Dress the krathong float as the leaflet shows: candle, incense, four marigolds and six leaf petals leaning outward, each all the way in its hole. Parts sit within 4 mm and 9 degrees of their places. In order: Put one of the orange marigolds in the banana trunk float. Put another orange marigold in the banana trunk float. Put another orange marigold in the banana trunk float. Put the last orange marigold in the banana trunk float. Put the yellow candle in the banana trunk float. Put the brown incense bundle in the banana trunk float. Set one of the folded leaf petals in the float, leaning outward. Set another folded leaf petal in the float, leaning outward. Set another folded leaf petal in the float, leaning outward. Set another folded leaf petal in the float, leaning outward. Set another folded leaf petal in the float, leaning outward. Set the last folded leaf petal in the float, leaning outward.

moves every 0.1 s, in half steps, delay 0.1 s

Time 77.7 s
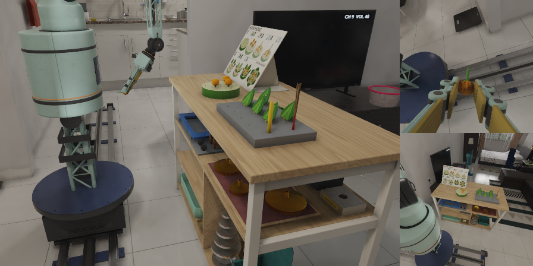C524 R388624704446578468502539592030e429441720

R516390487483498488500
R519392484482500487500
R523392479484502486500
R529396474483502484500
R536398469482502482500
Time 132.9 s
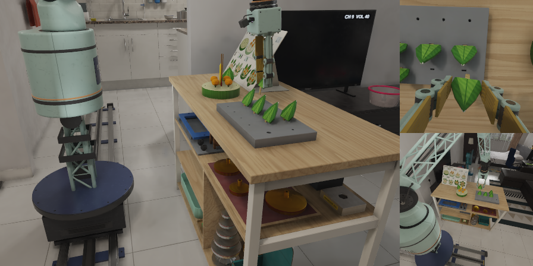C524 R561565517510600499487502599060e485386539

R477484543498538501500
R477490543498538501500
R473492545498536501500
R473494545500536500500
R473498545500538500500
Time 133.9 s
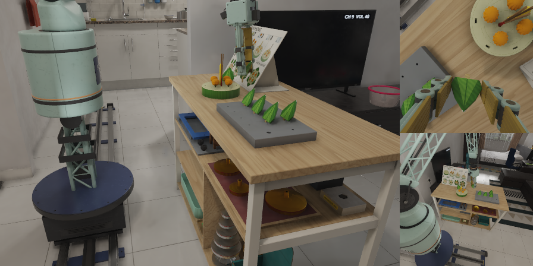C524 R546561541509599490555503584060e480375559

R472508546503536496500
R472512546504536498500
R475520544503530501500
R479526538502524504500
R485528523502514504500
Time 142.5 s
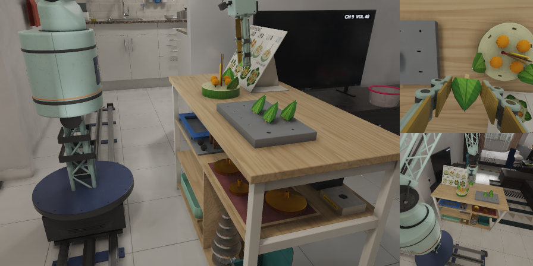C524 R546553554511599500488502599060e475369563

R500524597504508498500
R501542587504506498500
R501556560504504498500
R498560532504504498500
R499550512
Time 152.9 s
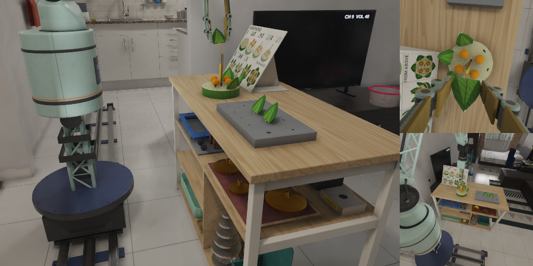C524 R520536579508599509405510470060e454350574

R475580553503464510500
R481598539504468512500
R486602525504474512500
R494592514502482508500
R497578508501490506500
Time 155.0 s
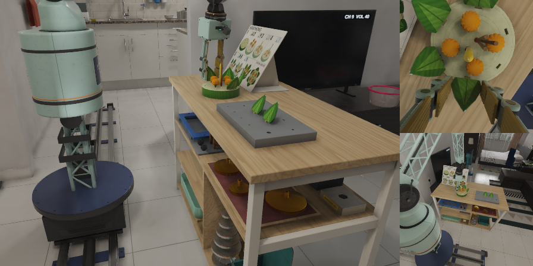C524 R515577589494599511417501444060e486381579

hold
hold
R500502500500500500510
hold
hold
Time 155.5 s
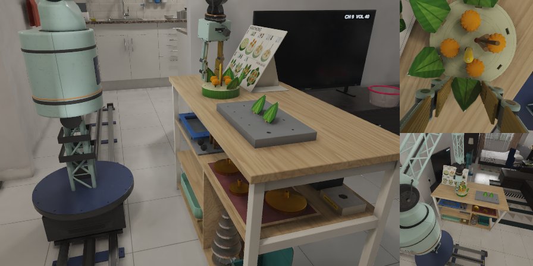C524 R515578589494599511417501444061e487381579

hold
R500496500
R500486500
R499470498
R502442495500502500500
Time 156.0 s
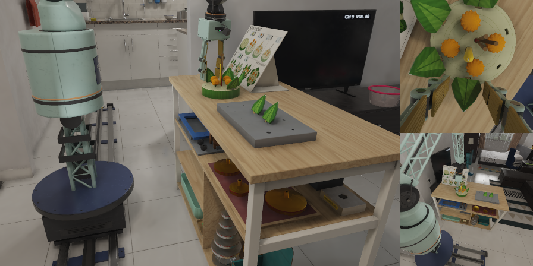C524 R515577589494599511417501444070e486381579

R504418491501506497500
R507406483499516494500
R509408473499526494500
R514418461499534494500
R517432453500536496503
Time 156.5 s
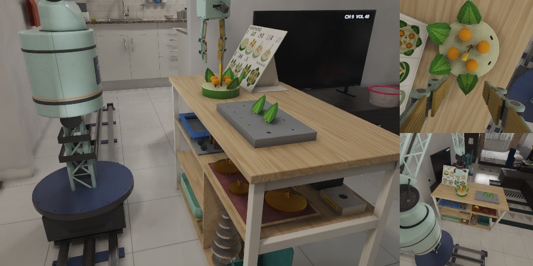C524 R518552583502599511408507460070e467361575

R519446445501538497500
R521456440500538500500
R521468436500538500500
R525478434500536500500
R523486430500536500500
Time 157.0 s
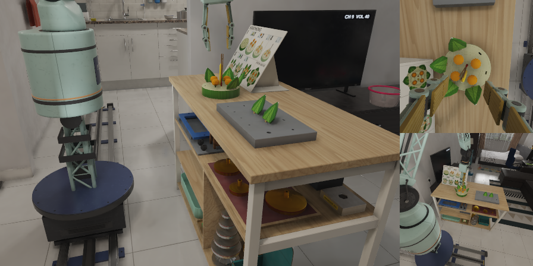C524 R523541566508599511400508495073e459355565

R524492427498538501500
R524496427499538503500
R522502428499536503500
R524506427498536501500
R524510427498538501500
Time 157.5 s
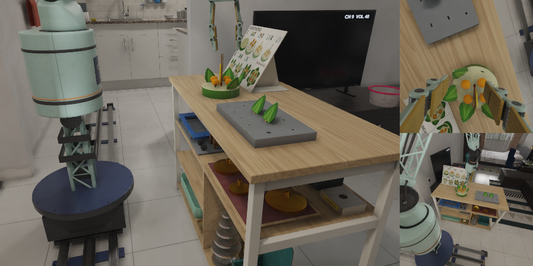C524 R530540547509599509405506530073e460357554

R524514427499538503500
R524516427499536503500
R524516427498536501500
R523518426496538502500
R523520426496538502500
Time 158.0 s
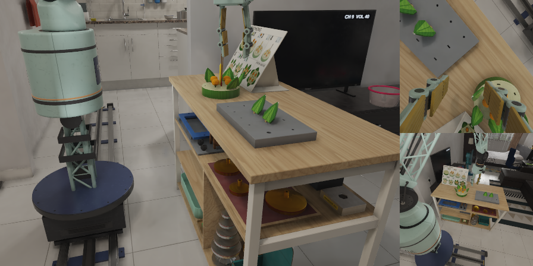C524 R536544529509599508419502559073e464362545

R524520427498536501500
R526522427498536501500
R526524427498538501500
R526528427498538501500
R525530425496536500500
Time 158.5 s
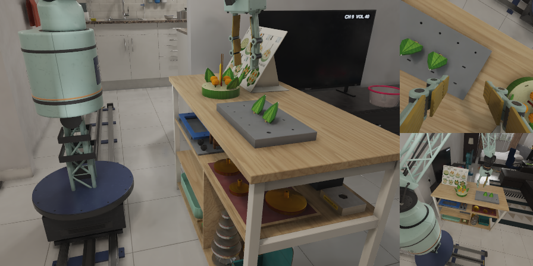C524 R544550507508600505448500585073e470373531

R525536425496536500500
R526544427498534501500
R523552439498526501500
R518558455498516501500
R511546477497508499500
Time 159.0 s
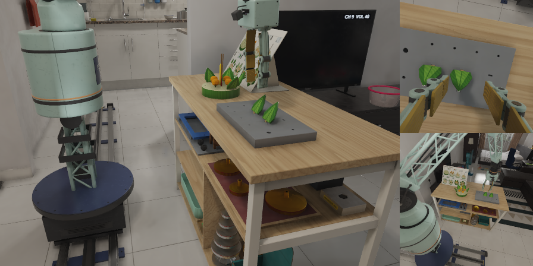C524 R550563489506600504472498596073e478387519

R505532493
R501514502
R499504503
hold
hold
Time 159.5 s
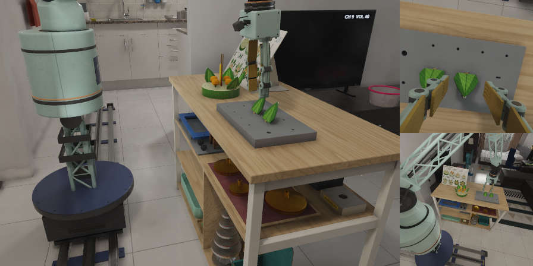C524 R550567488506600503473499596073e480390519

R503516501497500499500
R504532503
R505548502
R504554500
R504548500
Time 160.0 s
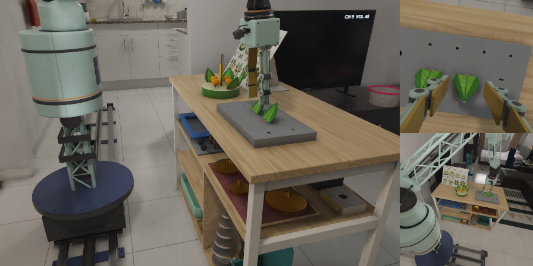C524 R551574489507600502473500596073e482394518

R501534502
R501516502
hold
hold
R499498498498500501477
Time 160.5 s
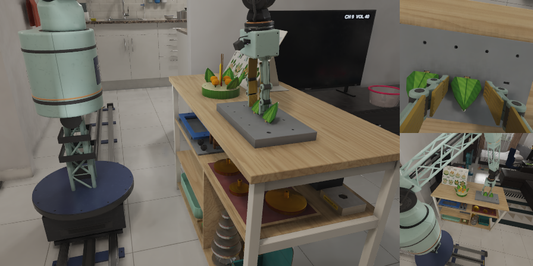C524 R552581489507600502473500596073e486400517

R500500500
R500500500500500500500
hold
hold
hold
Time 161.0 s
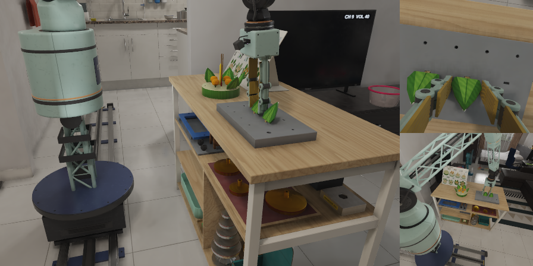C524 R552581489507600501473501596060e486399517

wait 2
R500486500
R501470502
R500450504
R499444512500504500500
R488454526501516502500
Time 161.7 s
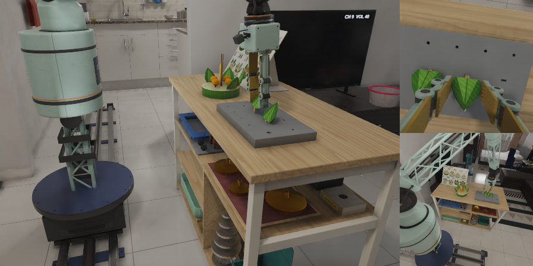C524 R552575489507600501473501596060e483395519

R483470538500526504500
R480484539500532504500
R482488536500536504500
R483492533502538504500
R483494533502540504500
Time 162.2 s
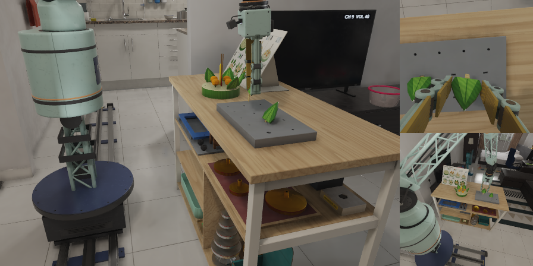C524 R548567498506600499498501600060e480386526

R481492534502538504500
R482492536500538504500
R482496536499538503500
R483496533499538503500
R481496534501538502500
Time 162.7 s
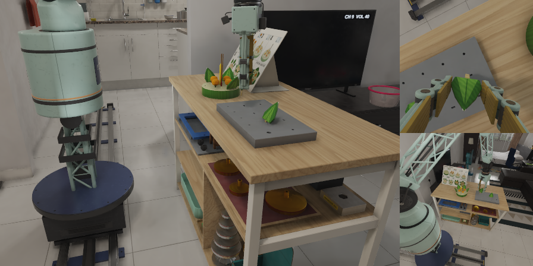C524 R543565507504600497535502594060e479382533

R482494536501538502500
R482496536499538503500
R482496536499538503500
R481498534499538503500
R481498534498538501500
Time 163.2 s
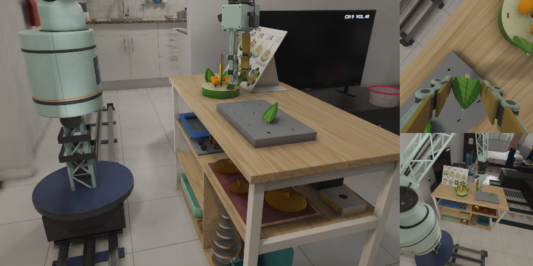C524 R537564518501600495569503572060e478378541

R482498536500538500500
R482496536498538501500
R481496534498538501500
R480498537498538501500
R480498537500538500500
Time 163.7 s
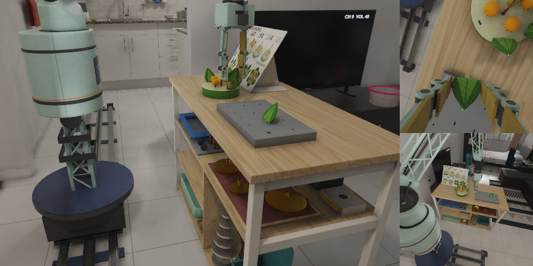C524 R532563527499600493590504543060e478375548

R482498536500538500500
R482500536498538501500
R482500536497538499500
R480498537497538499500
R480498537499538498500
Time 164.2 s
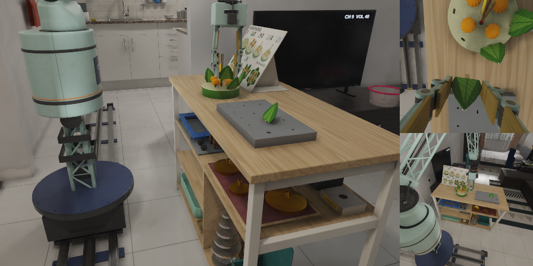C524 R527563536498600491599503511060e477373554

R482500536499538498500
R480502537499538498500
R480504537497538499500
R480506537497536499500
R477512543498532501500
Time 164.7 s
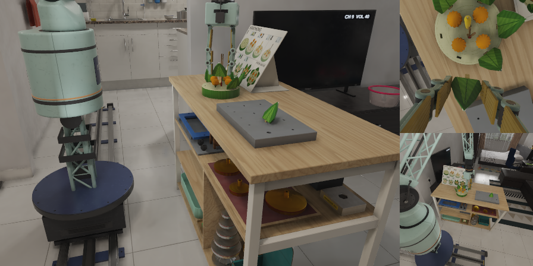C524 R522563546497599490597500474060e477371562

R477518543499524503500
R486524530502514504500
R493524513
R496516502
hold
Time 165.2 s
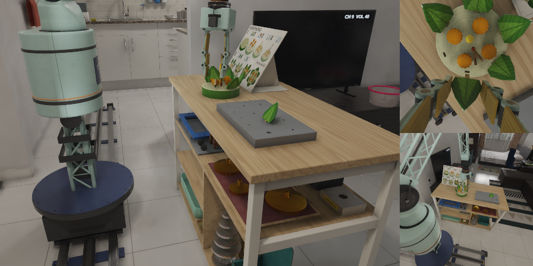C524 R518568554494599489590501456060e480374567

R500500500
hold
R500502500497500499500
R500508500499500498500
R500518500500500496500
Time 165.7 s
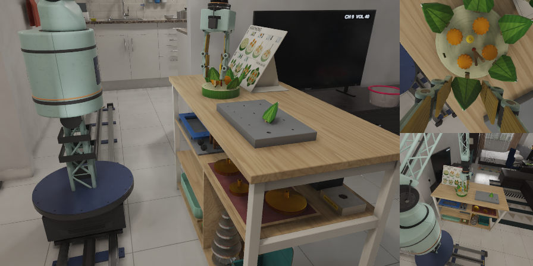C524 R517569554494599490590501456060e481375567

R500522500
R500522500
R500524500
R500526500
R500524500
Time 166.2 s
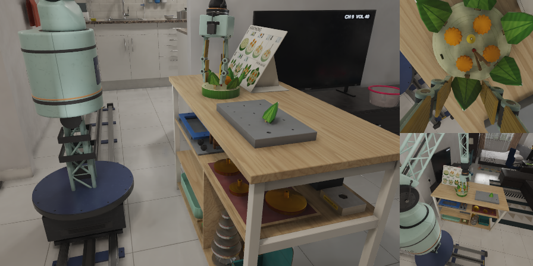C524 R517574555496599490590499456060e484378567

R500518500
hold
hold
R500502500
hold
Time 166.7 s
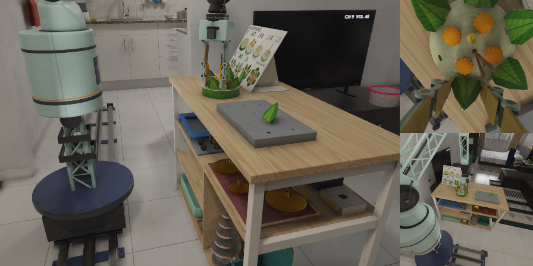C524 R517578555496599490590499456060e486381566

R500502500500500500510
hold
hold
hold
hold
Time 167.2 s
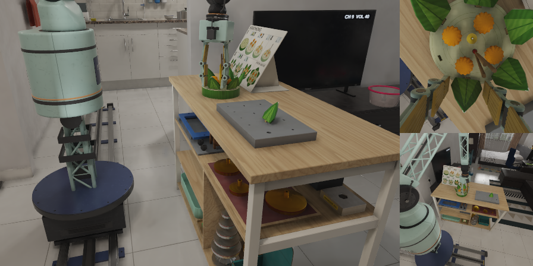C524 R517578555496599490590499456070e487381566

hold
R501496502
R501484502
R503468501
R503444496499496498500
R506426490499490498500
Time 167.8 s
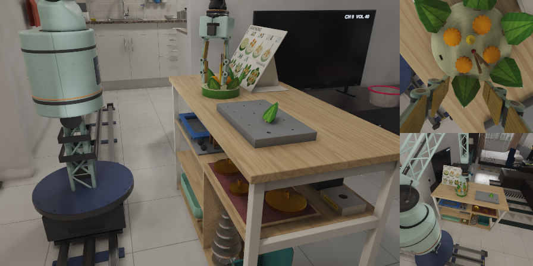C524 R518573555497599489590499457070e484379567

R512428478501480497500
R518446464501468497500
R519466454500462500500
R521476453499462503503
R523484452499464503500
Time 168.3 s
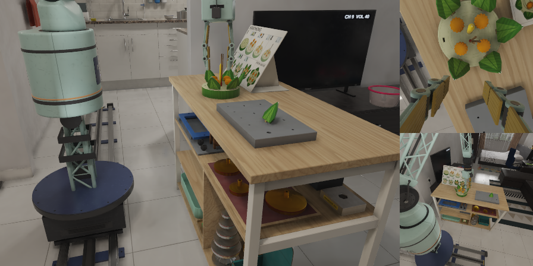C524 R522558546501599490598497482070e473367563

R521488453499462503500
R519490450499462503500
R522494451499462503500
R521494449498462501500
R520496452496462502500
